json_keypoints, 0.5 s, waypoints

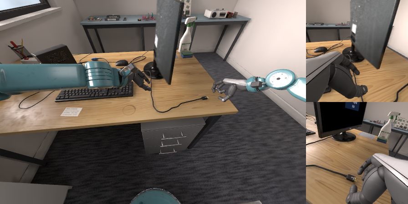R 563 -373 56, -4 48 -88, 100 8 0, 20, tips 17 23 107, 17 71 108, 6 43 74. L 589 -24 139, 2 -68 -73, -100 -2 0, 20, tips 15 -22 124, 16 -71 126, 6 -43 74. Base. Camera 222 -8 441, 65 -7 -75, -10 -99 0
{"right": {"points": [568.4, -430.4, 161.6, 543.7, -374.8, 56.3, 583.2, -371.6, 56.2], "thumb": [16.6, 22.8, 106.9], "index": [16.6, 71.4, 108.2], "middle": [6.2, 43.4, 74.1]}, "left": {"points": [587.0, 58.0, 226.4, 569.1, -24.3, 138.6, 609.0, -23.4, 138.7], "thumb": [15.1, -22.4, 124.4], "index": [15.6, -71.2, 125.5], "middle": [5.6, -43.4, 74.0]}, "base": [0.0, 0.0, 0.000]}

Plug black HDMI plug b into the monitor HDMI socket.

{"right": {"points": [607.8, -441.8, 139.9, 582.4, -387.3, 34.2, 621.8, -383.3, 34.2], "thumb": [16.5, 22.6, 106.9], "index": [16.3, 71.4, 108.1], "middle": [6.3, 43.7, 73.4]}, "left": {"points": [552.3, -19.0, 200.3, 534.8, -101.6, 112.7, 575.1, -100.3, 112.7], "thumb": [15.2, -21.9, 124.8], "index": [15.4, -72.0, 125.9], "middle": [5.5, -43.5, 74.2]}, "base": [0.0, 0.1, 0.000]}
